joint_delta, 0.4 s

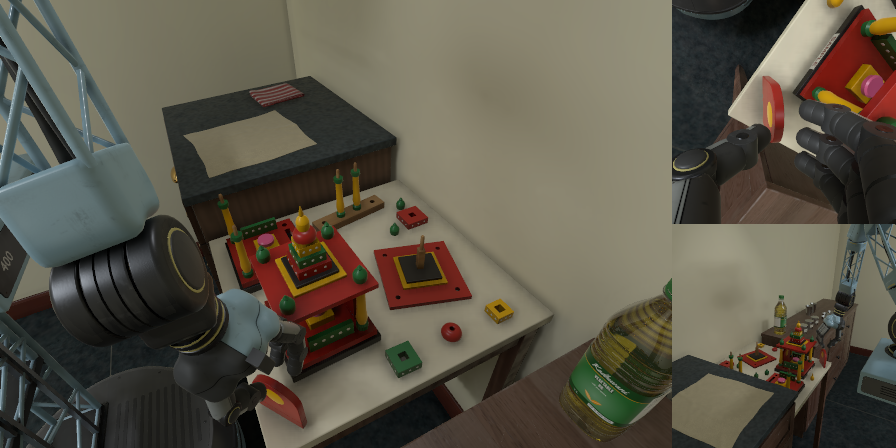R joints 29 32 -17 129 56 31 -135, 475 -290 897, 21 18 -96, 74 61 28, 25, tips 0 -26 176, 30 23 178, 0 23 178, -30 23 178. Torso joints 533. Base. Camera 504 -579 1364, 24 74 -63, 93 -36 -7

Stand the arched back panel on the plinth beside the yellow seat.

R538548544496566462431499t500500500i500500500m500500500r500500500 B500500500
